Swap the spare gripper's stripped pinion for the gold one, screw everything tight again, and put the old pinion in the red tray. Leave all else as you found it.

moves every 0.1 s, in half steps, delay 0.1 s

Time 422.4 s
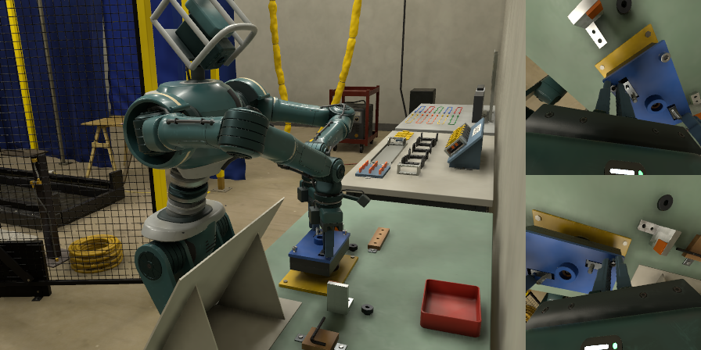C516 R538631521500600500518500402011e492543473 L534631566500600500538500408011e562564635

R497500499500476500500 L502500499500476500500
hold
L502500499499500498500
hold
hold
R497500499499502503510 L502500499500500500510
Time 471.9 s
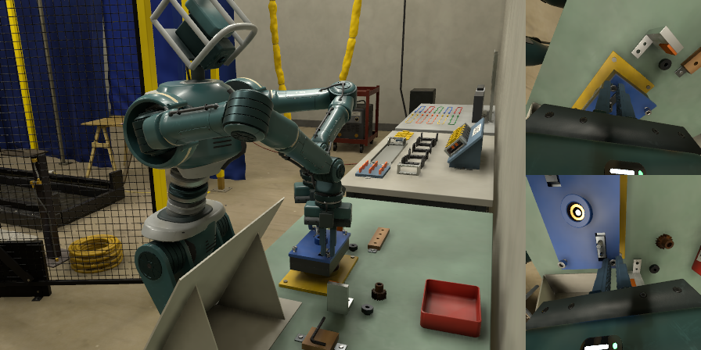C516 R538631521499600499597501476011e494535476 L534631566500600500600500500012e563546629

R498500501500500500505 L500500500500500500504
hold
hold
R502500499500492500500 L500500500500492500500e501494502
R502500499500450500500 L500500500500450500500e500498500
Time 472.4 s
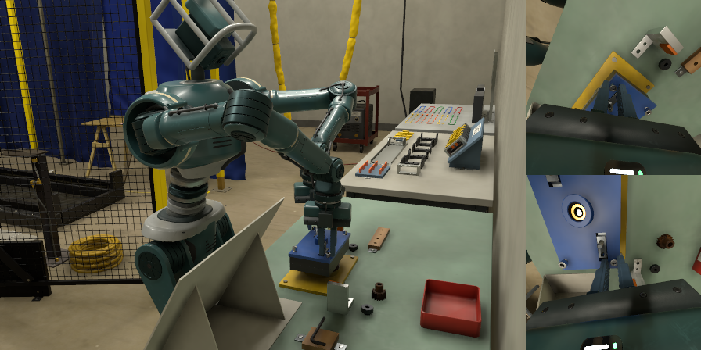C516 R537631521499600499597501476016e494535476 L534631566500600500600500500016e563546629

R500500500500406500500 L500500500500406500500
R500500500500386500500e498506496 L500500500500386500500
R500500500500382500500 L500500500500382500500
R500500500500380500500 L500500500499380498500
R500500500500380500500 L500500500499380498500e501512506
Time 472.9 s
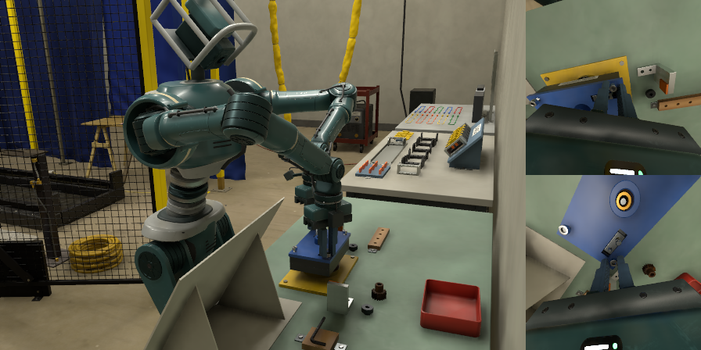C516 R538631521499600499584501554016e493537475 L534631566499600500569500572016e563548630

R500500500500380500500 L500502500500382500500
R500500500500380500500e499504498 L500500500500380500500e501510502
R500500500500382500500 L500500500500380500500
R500500500500382500500 L500500500500382500500
R500502500500380500500 L500502500500382500500e501514506
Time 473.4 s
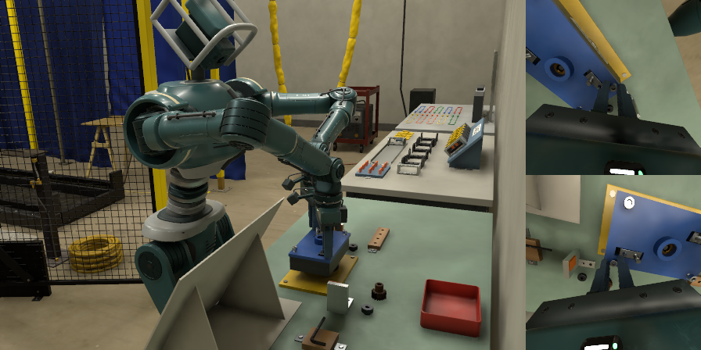C516 R538631521499600499488501599016e493539474 L534631566500600500465500594016e563551631

R500500500501380502500 L500500500500380500500
R500500500501382502500e499502498 L500500500500380500500
R502500499500382500500 L500500500500382500500
R502500499500380500500 L500502500500382500500e500512504
R500500500500380500500 L500500500500380500500
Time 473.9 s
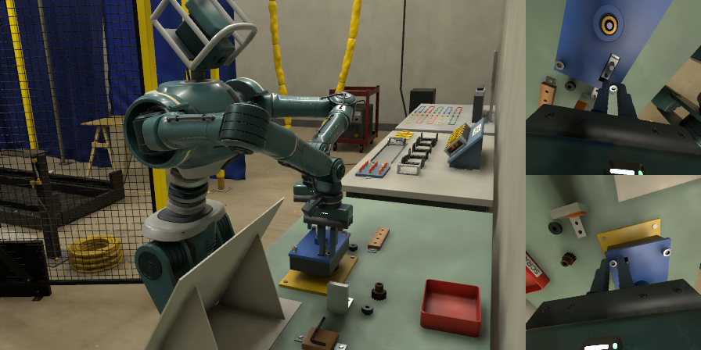C516 R538631521499600499405499532016e493541474 L534631566500600500400500509016e563555632

R500500500500382500500 L500500500500380500500
R500500500500382500500e500500500 L500500500500382500500
R500500500501380502500 L500500500500382500500
R500500500501380502500 L500500500500380500500e499514507
R500502500500382500500 L500500500500380500500
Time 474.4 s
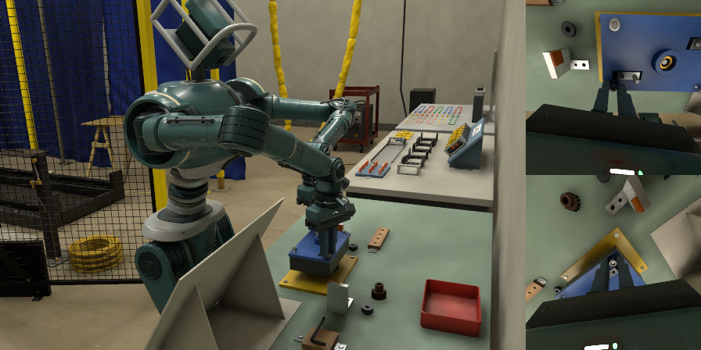C516 R538631521499600499430498429016e492542473 L534631566500600500448500414016e563560634

R500500500500382500500 L500500500500382500500
R500500500500380500500 L500500500500382500500e497516504
R500500500500388500485 L500502500500388500484
R498500501500430500500 L500500500500430500500
L500500500500476500500
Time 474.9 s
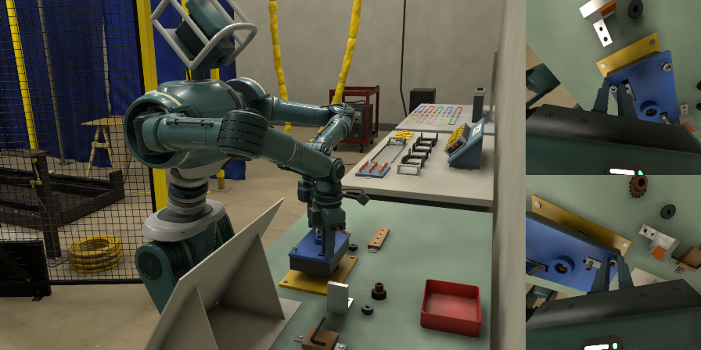C516 R538631521499600499532499405012e492544472 L534631566499600500553500415015e562565635

hold
R499500498501508502500 L500500500499508498500
R499500498501550502500e501494502 L500500500500550500500
R499500498500596500500 L500500500500596500500e504478494
R499502498498616501500 L498500501500616500500
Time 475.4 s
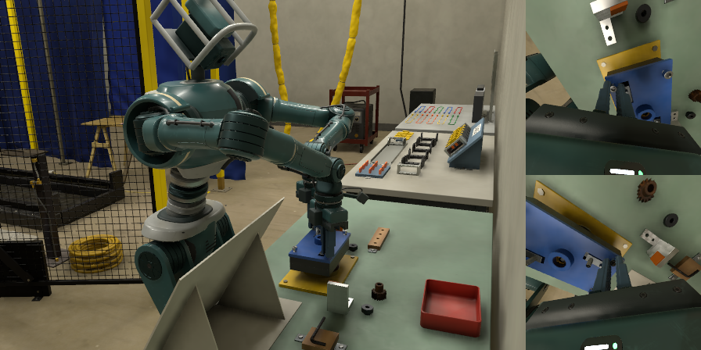C516 R538631521499600500528500404011e492544472 L534631566500600500549500413012e562565635

R499502498498620501500 L498500501500618500500
R499502498500620500500 L498500501500618500500
R499502498500620500500e502492504 L498500501500620500500e502480495
R499502498498620501500 L498500501500620500500
R499502498498622501500 L498500501500618500500
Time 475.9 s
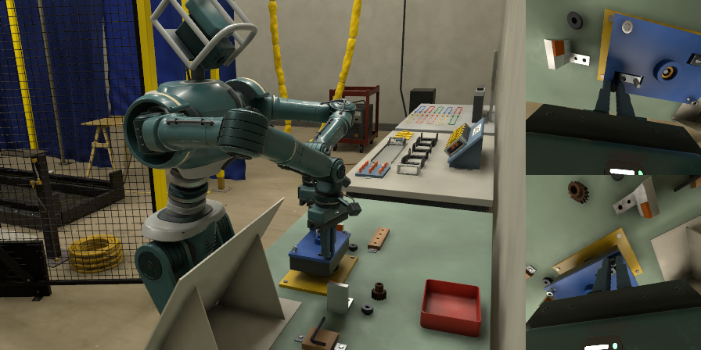C516 R538631521499600500435499424011e492543473 L534631566500600499454499411012e563560634

R499502498498620501500 L499500503502618499500e502482495
R499502498498618501500 L499500503502620499500
R499502498498620501500 L499500503502620499500e502480495
R499502498498620501500e502490504 L501500502502618499500
R499502498498620501500 L501500502502618499500
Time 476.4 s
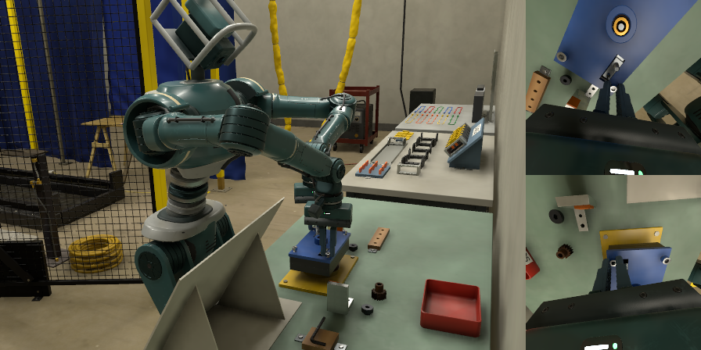C516 R538631521499600500407499537011e492542473 L534632565500600499401500514012e563555632

R497502499498620501500 L501500502500620500500
R497502499498618501500 L501500502502620499500e501482493
R497502499498618501500 L501500502502618499500
R497502499498620501500e503486505 L501500502500618500500
R497502499498620501500 L501500502500620500500
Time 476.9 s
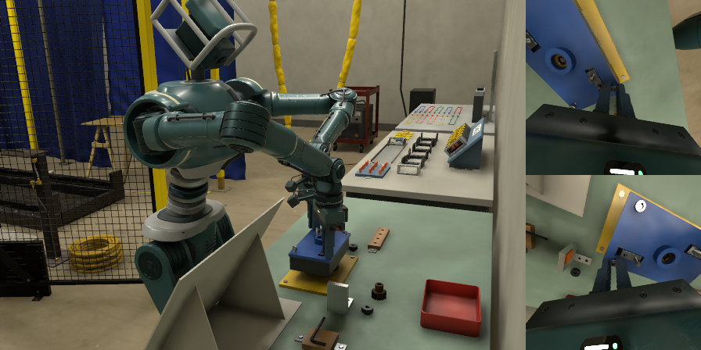C516 R538631521499600500493500600011e493540474 L534632566500600500470500595012e563551631

R497502499498618501500 L503500501500620500500e499482494
R497502499498618501500 L503500501500618500500
R497502499498620501500 L502500499499618498500
R497502499500620500500e503488507 L502500499499620498500e499486494
R497502499500618500500 L502500499500620500500
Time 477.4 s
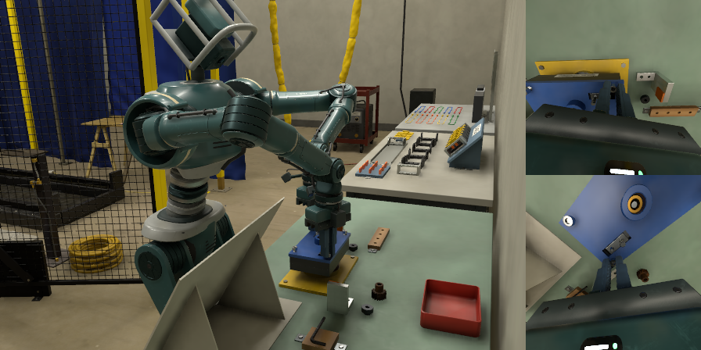C516 R538631521499600499587501549011e493538475 L534632566499600500573501569012e563548629

R497502499500610500500 L502500499500610500500
R497502499498570501500 L500500500500570500500
hold
R497502499501504502500
hold
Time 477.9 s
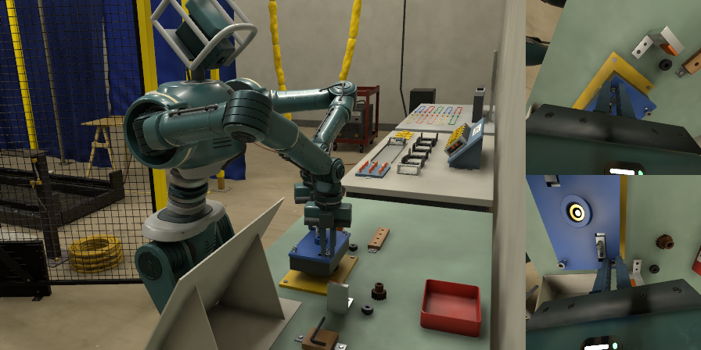C516 R538631521499600499597500476011e494536477 L534632566500600500600500499012e563546628

hold
R497502499498498501510 L500500500500500500510
R497502499498498501505 L500500500500500500504
hold
hold
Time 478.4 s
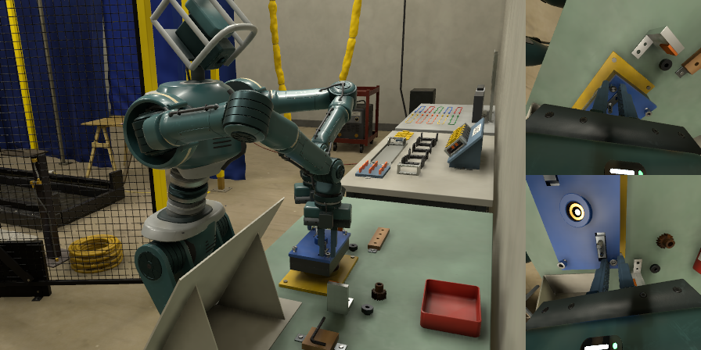C516 R537631521499600499597501475016e494536477 L534632566500600500600500500016e563546628

R501500502500492500500 L500500500500492500500
R501500502500450500500 L500500500500450500500e500498500
R500498500501404502500 L500500500500406500500
R500498500501384502500 L500500500500386500500
R500500500502382499500e498506496 L500500500500382500500
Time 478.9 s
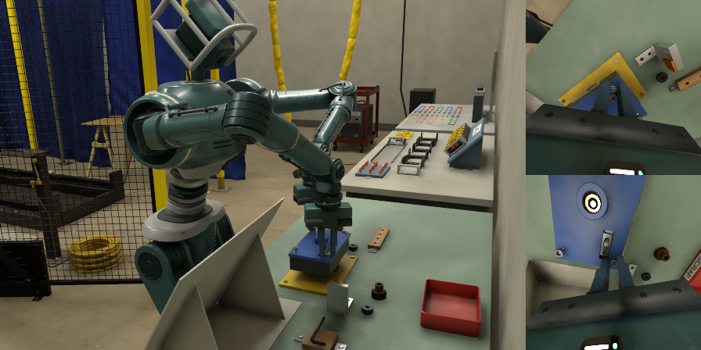C516 R537631521499600499599502512016e494537476 L534632566499600500594501535016e563546629

R500500500502382499500 L500500500500380500500
R500500500500382500500 L499500498499380498500
R500500500500380500500 L500500500502382499500e500508500
R502500499500380500500 L500500500500382500500
R502500499500382500500 L500500500500380500500
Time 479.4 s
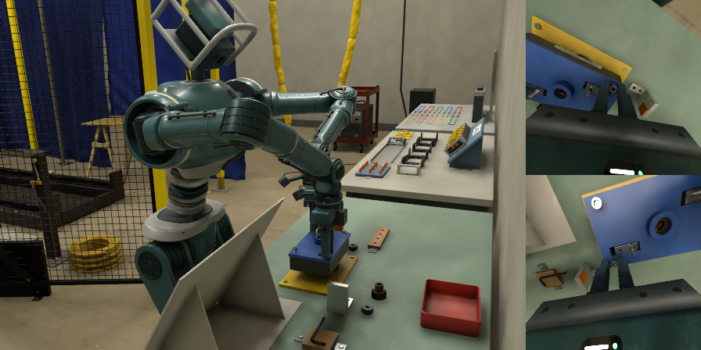C516 R537631521499600499532501595016e493539475 L534632566500600500509500600016e563550630

R500500500500382500500 L500500500500380500500
R500500500500380500500e499502498 L502500499500380500500e501512502
R500500500500380500500 L500500500500382500500
R500500500501382502500 L501500502500382500500
R500500500501382502500 L500500500500380500500e500512504
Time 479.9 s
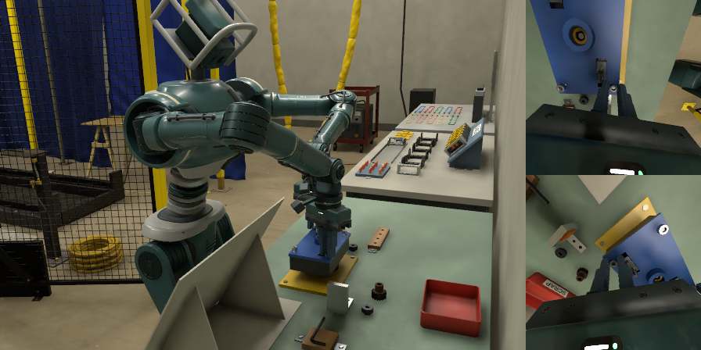C516 R538631521499600499429500570016e493541474 L534631566500600500414500551016e563553632

R500500500500380500500 L498500501500380500500
R500500500500380500500e500500500 L500500500500382500500
R500500500500382500500 L500500500500382500500
R500500500500382500500 L500500500500380500500
R500500500501380502500 L500500500500380500500e499516507
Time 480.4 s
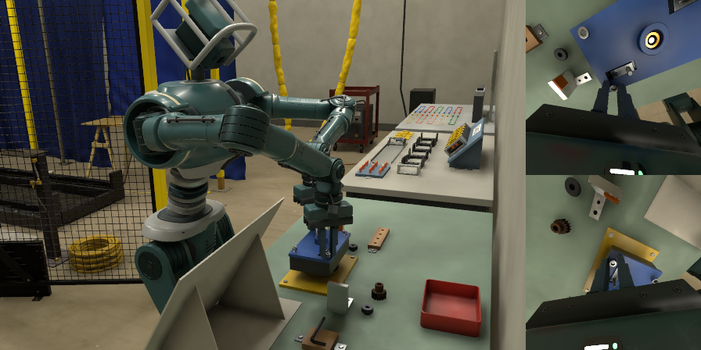C516 R538631521499600499406499466016e492542473 L534631566500600500416500445016e563558633

R500500500501380502500 L500500500500382500500
R500500500500380500500 L500500500500382500500e498516505
R500500500500380500500 L500500500500380500500
R500500500500382500500e500498500 L500500500500380500500e498514505
R500500500500390500485 L500502500500390500484
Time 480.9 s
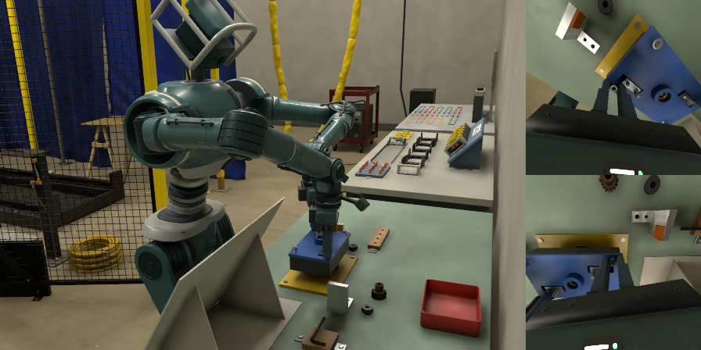C516 R538631521499600499490499401016e492544472 L534631566500600500514500401016e562563634

R500500500500430500500 L500500500500432500500
L500500500500476500500
R500500500500496500500
R500500500500508500500 L500500500500508500500
R500500500500550500500 L500500500500550500500
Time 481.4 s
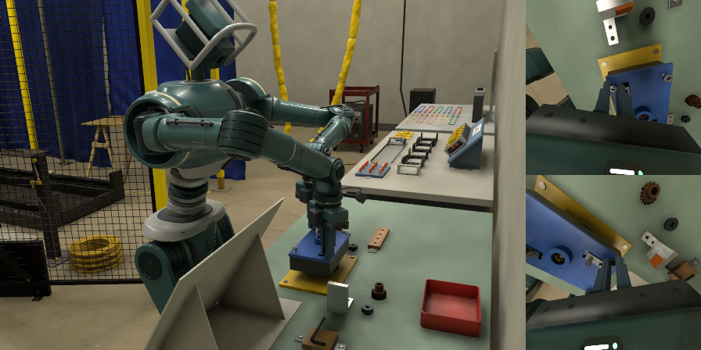C516 R538631521499600499542500409011e492544472 L534631566500600500562500422012e562565635

R500500500500594500500 L500500500500594500500e504484498
R500500500500616500500 L500500500500616500500
R500500500500620500500e502492504 L498500501500620500500e503476492
R499500498500620500500 L498500501500618500500
R499500498500618500500 L498500501500618500500
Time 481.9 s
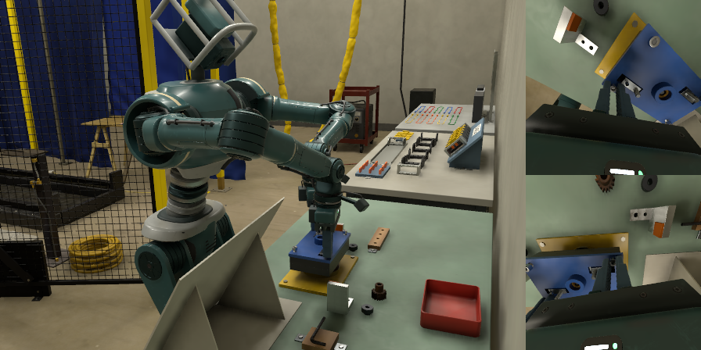C516 R538631521499600499463499407011e492543473 L534631566500600500485500401012e563561634

R499500498500618500500e501494502 L498500501500620500500
R499500498500620500500 L499500503500620500500
R499500498500620500500 L499500503500618500500e501478493
R499500498500620500500e501494502 L499500503501618502500
R499500498498620501500 L499500503503620501500
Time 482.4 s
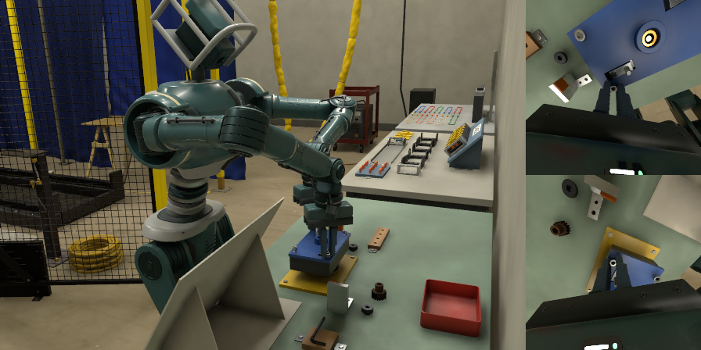C516 R538631521499600499400499493011e492542473 L534632566500600499405500470012e563556632

R499500498498618501500 L501500502502620499500
R499500498500618500500 L501500502500618500500
R497500499500620500500e502490504 L501500502500618500500
R497500499500620500500 L501500502500620500500
R497500499498618501500 L501500502502620499500e500480491
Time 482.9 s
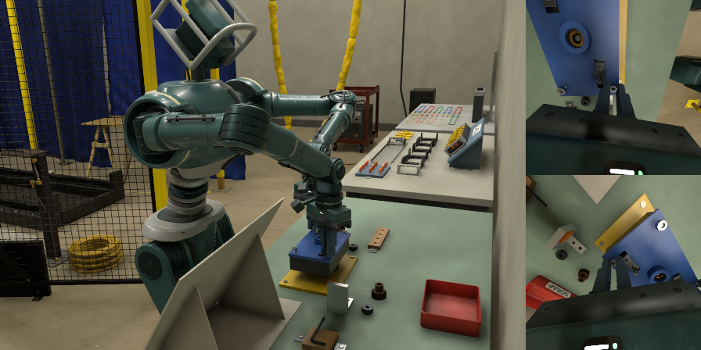C516 R538631521499600500451500587011e493541474 L534632566499600499431500573012e563553631

R497500499498618501500 L501500502499618498500
R497500499500620500500 L501500502499618498500
R497500499500620500500e503488505 L501500502500618500500e499486494
R497500499498618501500 L503500501500620500500
R497502499498618501500 L502500499500620500500
